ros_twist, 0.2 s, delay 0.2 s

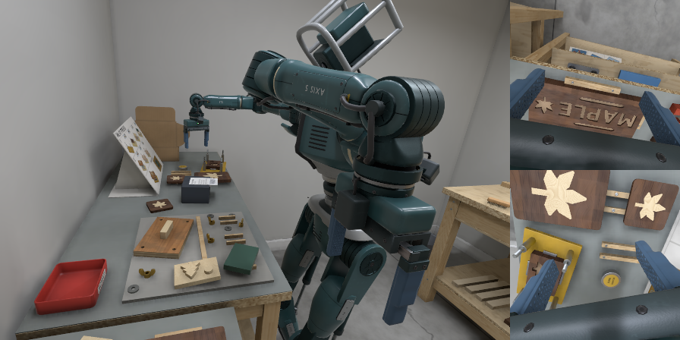R 415 -570 174, -1 -1 -100, 93 36 -1, 90. L 291 497 271, 0 0 -100, 0 100 0, 110. Base. Camera 515 732 498, -28 -91 -32, -96 27 7

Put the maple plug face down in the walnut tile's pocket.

right_twist: {linear: {x: -0.009, y: 0.267, z: 0.021}, angular: {x: 0.03, y: 0.03, z: 0.69}}
right_gripper: {position: 0.090}
left_twist: {linear: {x: 0.000, y: 0.000, z: 0.000}, angular: {x: 0.00, y: 0.00, z: 0.00}}
left_gripper: {position: 0.110}
cmd_vel: {linear: {x: 0.000, y: 0.000}, angular: {z: 0.00}}
